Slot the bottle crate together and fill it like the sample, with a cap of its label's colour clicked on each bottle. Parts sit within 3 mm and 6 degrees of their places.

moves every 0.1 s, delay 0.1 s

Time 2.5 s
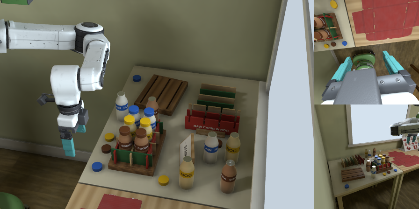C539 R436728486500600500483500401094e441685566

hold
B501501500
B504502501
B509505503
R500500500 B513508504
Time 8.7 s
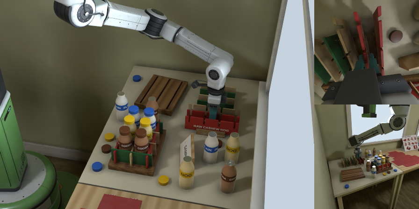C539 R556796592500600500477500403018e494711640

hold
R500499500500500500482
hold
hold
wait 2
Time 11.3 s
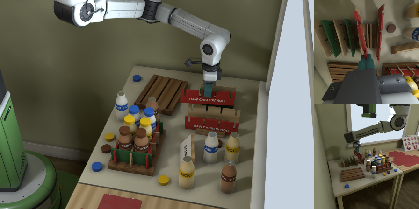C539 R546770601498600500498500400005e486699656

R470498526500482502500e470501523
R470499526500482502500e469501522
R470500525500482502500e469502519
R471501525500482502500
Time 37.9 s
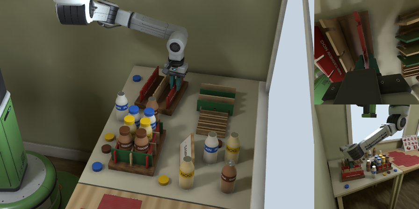C539 R519793641500600500593500463018e444713670

R501482501500501500500
R503472504500504500500
R507468508500507500500
R512475514500512500500
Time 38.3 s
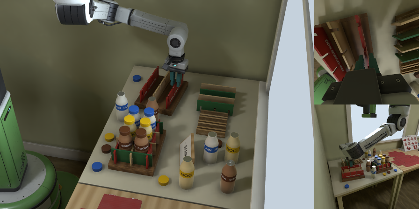C539 R520785642500600500591500459018e445708672

R516487517500516500500e512483505
R518497517500518500500
R520502517500519500500
R520504515500520500500
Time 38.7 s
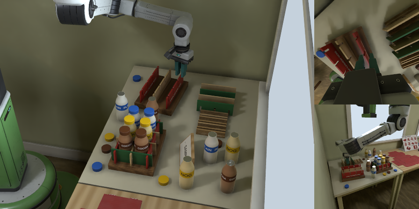C539 R527780649500600500579500439018e451703673

R521504513500520499500
R521505510500520499500
R521505507500520500500
R521505504500520500500e522496493
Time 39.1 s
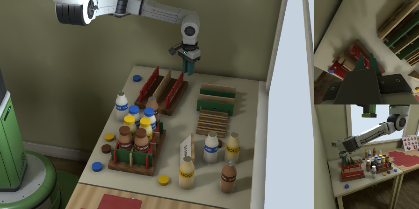C539 R536782654500600499558500418018e459703671

R521505503501520499500e522496493
R521506500501520499500
R522506497500520500500
R522506495500520500500
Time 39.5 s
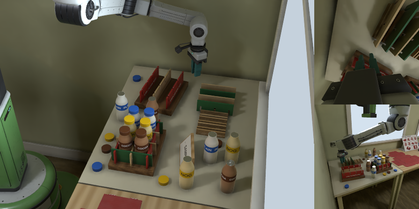C539 R545785654500600500531500405018e468702667

R522506493500520500500
R522506490500520500500
R523505488500520499500
R522505486500519499500
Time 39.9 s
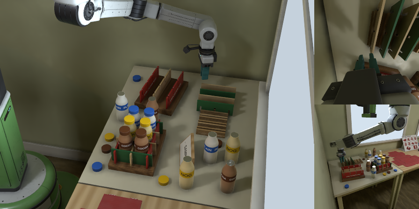C539 R554787651500600500502500400018e478703660

R521505485500517500500
R516504488501513500500
R510502492501509500500
R504501496e506497496
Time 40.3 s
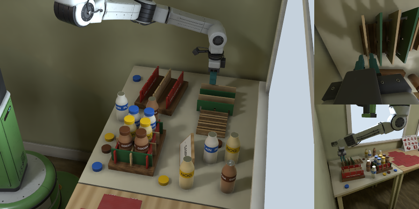C539 R562789646500600500479500402018e485704654

hold
R500499500500500499500
hold
hold
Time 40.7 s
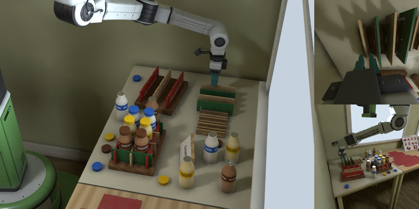C539 R563789645500600500477500403018e486703654

R500509500
R500518500
R500521499
R500516500500501500500
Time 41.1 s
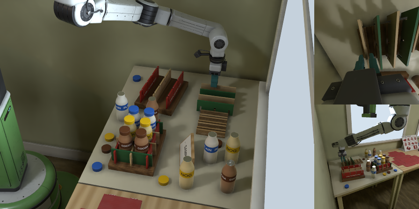C539 R563794645500600500477500403018e486706651

R500509500
R500503500500500500500
hold
R500500500500500500482
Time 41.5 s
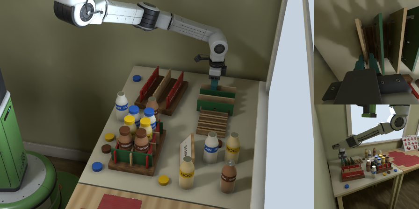C539 R563798645500600500477500403018e487707650

hold
hold
hold
hold
hold
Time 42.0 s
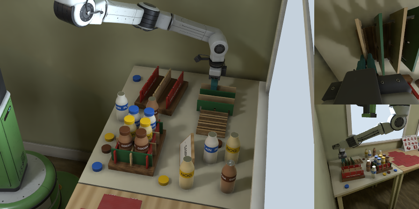C539 R563798645500600500476500403005e487707650

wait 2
R500498500
R500492500
R500483500
R500470500
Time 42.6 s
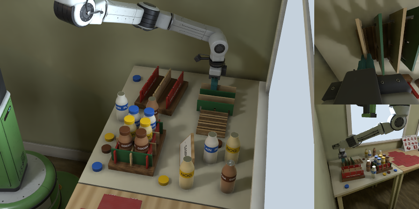C539 R563796645500600500477500403005e486706652

R499460500e495478516
R499458500e497477515
R499465500e496480512
R500476500
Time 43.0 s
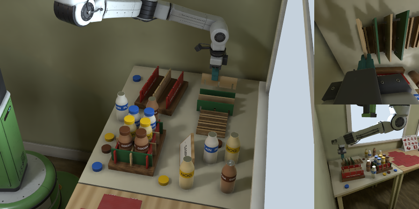C539 R563780645500600500476500403005e485697658

R500486500
R500494500
R500498500
hold
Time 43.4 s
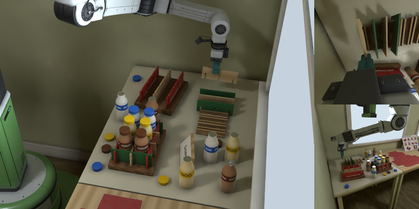C539 R563775645500600500477500403005e484695659

hold
R492498500
R483495502499501500500
R471492505498502500500
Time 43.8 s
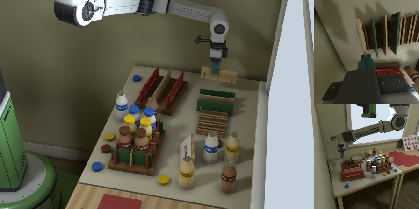C539 R560774645500600500476500403005e481695661

R460489507498503500500e461496526
R452489508498503499500e453495528
R449490509497503500500e451496525
R448494509497504500500e450497521
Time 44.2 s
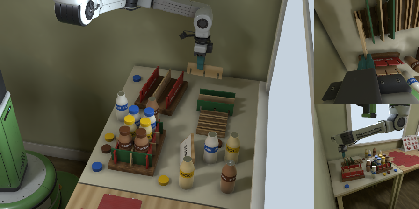C539 R541770649501600497472497404005e463694672

R448497509497504500500
R447499509498504500500
R448501509498504500500
R449503509497503500500e449500506
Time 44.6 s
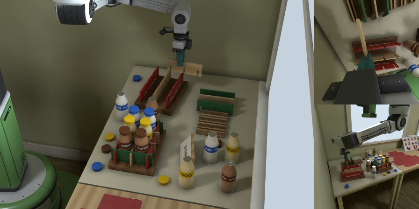C539 R519769653502600494466495406005e440694679

R454504508497503500500e454499503
R465504506e465499501
R477504503499502500500e476499500
R489502502e488499500
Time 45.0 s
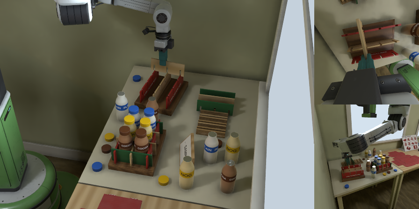C539 R503771655502600491463492408005e424694679

Re497500500
hold
hold
R500509499
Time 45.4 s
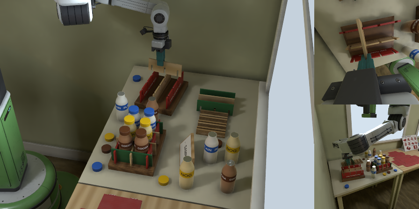C539 R503771656502600490462492408005e423694679

R499519499
R499520499
R500515500
R500515500
